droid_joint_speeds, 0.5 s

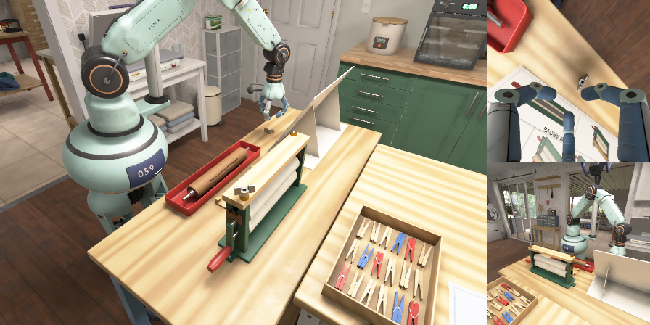R joints -59 44 90 -6 44 -39, 277 479 95, -1 -2 -100, -22 98 -2, 41, tips 0 -29 133, 25 14 133, -25 14 133. Torso joints 315. Base. Camera 754 -429 598, -45 68 -58, 83 56 2

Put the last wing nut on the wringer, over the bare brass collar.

[-0.08, 0.27, -0.17, -0.02, -0.10, 0.07, 0.71, 0.000, 0.000, 0.000, 0.000, 0.000, 0.000, 0.000, 0.000, 0.000, 0.000, 0.000, 0.000, 0.000]
